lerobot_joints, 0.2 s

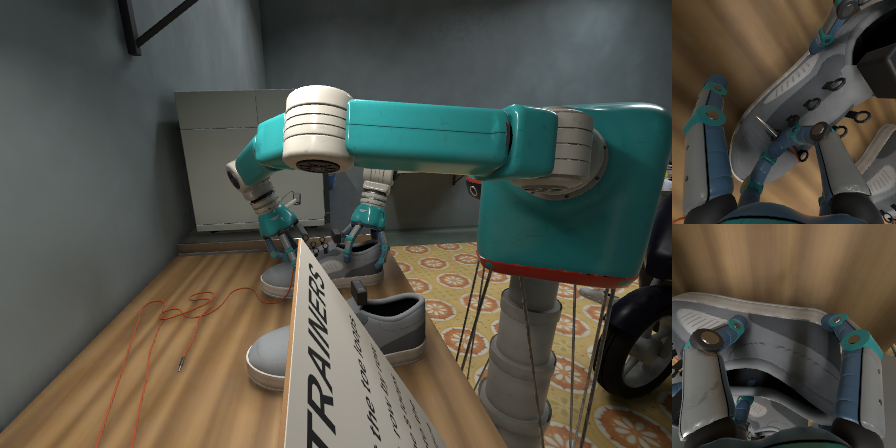R joints 92 8 -82 86 80 -58 -72, 370 172 54, 9 39 -92, -99 17 -3, 92, tips 0 -57 123, 59 0 124, 0 48 123, -54 0 123. L joints 89 53 -97 72 -53 83 -113, 490 253 71, -34 -21 -92, -72 -57 40, 0, tips 0 2 112, 78 0 121, 0 -5 112, -84 0 118. Torso joints 458. Base. Camera 100 817 364, 43 -85 -30, -89 -45 -3
{"right_j1.pos": 91.9, "right_j2.pos": 7.9, "right_j3.pos": -82.5, "right_j4.pos": 85.7, "right_j5.pos": 79.8, "right_j6.pos": -58.1, "right_j7.pos": -72.2, "right_grip.pos": 73, "right_thumb_x.pos": 0.0, "right_thumb_y.pos": -57.2, "right_thumb_z.pos": 123.0, "right_index_x.pos": 58.7, "right_index_y.pos": 0.0, "right_index_z.pos": 123.6, "right_middle_x.pos": 0.0, "right_middle_y.pos": 47.8, "right_middle_z.pos": 123.2, "right_ring_x.pos": -53.7, "right_ring_y.pos": 0.0, "right_ring_z.pos": 123.3, "left_j1.pos": 89.2, "left_j2.pos": 52.6, "left_j3.pos": -96.6, "left_j4.pos": 72.1, "left_j5.pos": -53.1, "left_j6.pos": 82.9, "left_j7.pos": -113.1, "left_grip.pos": 0, "left_thumb_x.pos": 0.0, "left_thumb_y.pos": 2.0, "left_thumb_z.pos": 112.2, "left_index_x.pos": 77.9, "left_index_y.pos": 0.0, "left_index_z.pos": 120.7, "left_middle_x.pos": 0.0, "left_middle_y.pos": -4.7, "left_middle_z.pos": 111.9, "left_ring_x.pos": -83.9, "left_ring_y.pos": 0.0, "left_ring_z.pos": 118.3, "t1.pos": 458.0, "forward.pos": 0.0, "left.pos": 0.0, "turn_left.pos": 0.0}

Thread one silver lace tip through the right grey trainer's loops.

{"right_j1.pos": 91.6, "right_j2.pos": 7.8, "right_j3.pos": -82.4, "right_j4.pos": 85.3, "right_j5.pos": 80.3, "right_j6.pos": -58.0, "right_j7.pos": -72.9, "right_grip.pos": 61, "right_thumb_x.pos": 0.0, "right_thumb_y.pos": -19.6, "right_thumb_z.pos": 117.0, "right_index_x.pos": 11.7, "right_index_y.pos": -7.0, "right_index_z.pos": 114.6, "right_middle_x.pos": 0.0, "right_middle_y.pos": 6.8, "right_middle_z.pos": 110.3, "right_ring_x.pos": -5.2, "right_ring_y.pos": -7.0, "right_ring_z.pos": 109.3, "left_j1.pos": 89.3, "left_j2.pos": 53.0, "left_j3.pos": -96.5, "left_j4.pos": 72.2, "left_j5.pos": -52.8, "left_j6.pos": 82.9, "left_j7.pos": -112.3, "left_grip.pos": 0, "left_thumb_x.pos": 0.0, "left_thumb_y.pos": 6.0, "left_thumb_z.pos": 108.6, "left_index_x.pos": 90.3, "left_index_y.pos": 0.0, "left_index_z.pos": 113.0, "left_middle_x.pos": 0.0, "left_middle_y.pos": -4.7, "left_middle_z.pos": 106.4, "left_ring_x.pos": -90.0, "left_ring_y.pos": 0.0, "left_ring_z.pos": 114.2, "t1.pos": 457.9, "forward.pos": 0.0, "left.pos": 0.0, "turn_left.pos": 0.0}
